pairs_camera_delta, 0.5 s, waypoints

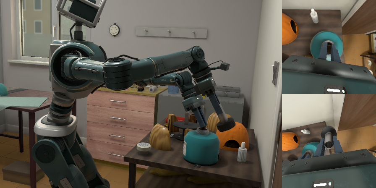R 276 55 1004, 44 90 5, -29 19 -94, 27. L 262 126 1196, 38 91 -13, -58 12 -81, 13. Base. Camera 1284, 5 -98 -18

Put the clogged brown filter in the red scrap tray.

R: position x=-2 y=-3 z=+0 rotation rx=-0.1 ry=+0.0 rz=-0.2 grip=-26 | L: position x=+1 y=-84 z=-14 rotation rx=-0.4 ry=+0.2 rz=-0.6 grip=-13 | base forward=-1 left=+0 turn_left=+0.0
